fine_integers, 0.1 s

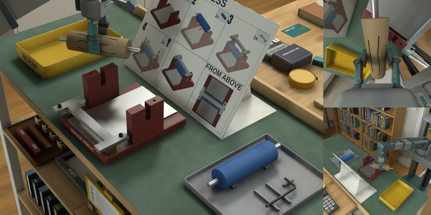R 673 -90 159, 0 -1 -100, -83 -56 0, 48. Base. Camera 70 -1090 832, 50 62 -60, 78 -62 0
67293,-9022,15945,27725,-14670,68,4842,0,0,0

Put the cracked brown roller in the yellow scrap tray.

68763,-2374,14691,29409,-10927,79,3862,6,2,1
